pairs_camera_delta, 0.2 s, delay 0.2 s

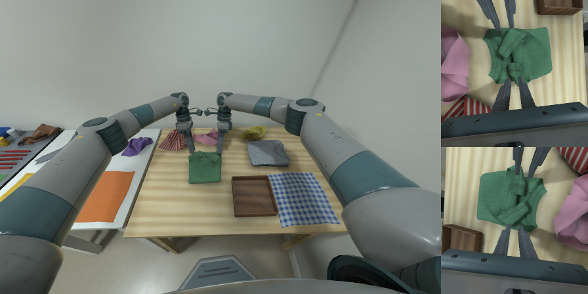R -7 13 794, -13 88 45, -4 -46 89, 20. L -152 15 791, 14 88 45, 0 46 -89, 20. Base. Camera 660, 0 -68 -73

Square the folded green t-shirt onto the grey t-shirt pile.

R: position x=-8 y=+7 z=-39 rotation rx=+4.7 ry=+0.3 rz=+0.3 | L: position x=+10 y=+7 z=-38 rotation rx=+4.5 ry=-0.4 rz=-0.2 | base forward=+0 left=+0 turn_left=+0.0
